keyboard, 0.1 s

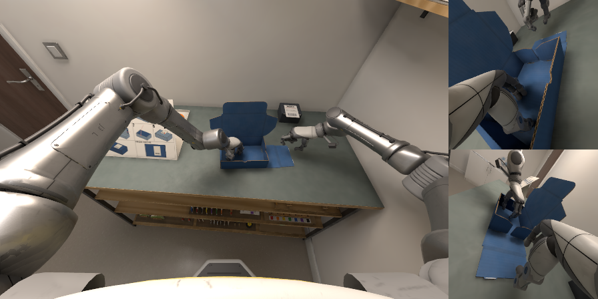R 327 636 541, -22 97 5, -91 -22 34, 30, tips 14 18 122, 16 82 124, 6 47 80, -11 43 72. L 50 683 517, 0 100 1, -69 1 -72, 52, tips 13 -17 134, 26 -87 135, 7 -84 135, -11 -43 71. Base. Head 0 50. Camera 701, 0 77 64, 100 0 0

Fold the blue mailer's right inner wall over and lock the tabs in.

R> d2 f6 i1 q1 x1 thumb -1 -1 2 L> z8
